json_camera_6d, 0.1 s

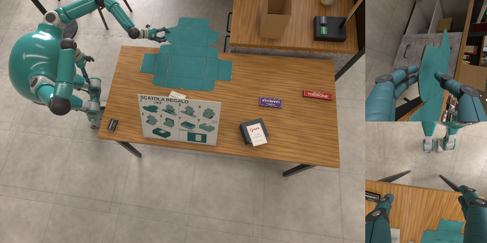R -534 -292 1412, 8 33 94, -5 -94 33, 126, tips 0 -75 146, 12 74 147, -12 74 147. L -106 -585 1658, 86 -13 50, 40 -44 -80, 32, tips 0 25 145, 12 -24 146, -12 -24 146. Base. Camera 1364, -8 -33 -94
{"right": {"position": [-0.534, -0.292, 1.412], "rotation": [-0.995, 0.077, 0.063, -0.051, -0.941, 0.335], "gripper": 0.126, "thumb": [0.000, -0.075, 0.146], "index": [0.012, 0.074, 0.147], "middle": [-0.012, 0.074, 0.147]}, "left": {"position": [-0.106, -0.585, 1.658], "rotation": [-0.322, -0.889, 0.326, 0.404, -0.440, -0.802], "gripper": 0.032, "thumb": [0.000, 0.025, 0.145], "index": [0.012, -0.024, 0.146], "middle": [-0.012, -0.024, 0.146]}, "base": [0.000, 0.000, 0.000]}

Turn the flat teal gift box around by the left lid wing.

{"right": {"position": [-0.534, -0.292, 1.412], "rotation": [-0.995, 0.077, 0.063, -0.051, -0.941, 0.335], "gripper": 0.126, "thumb": [0.000, -0.075, 0.146], "index": [0.012, 0.074, 0.147], "middle": [-0.012, 0.074, 0.147]}, "left": {"position": [-0.107, -0.586, 1.655], "rotation": [-0.308, -0.902, 0.302, 0.414, -0.412, -0.811], "gripper": 0.024, "thumb": [0.000, 0.021, 0.145], "index": [0.012, -0.020, 0.146], "middle": [-0.012, -0.020, 0.146]}, "base": [0.000, 0.000, 0.000]}
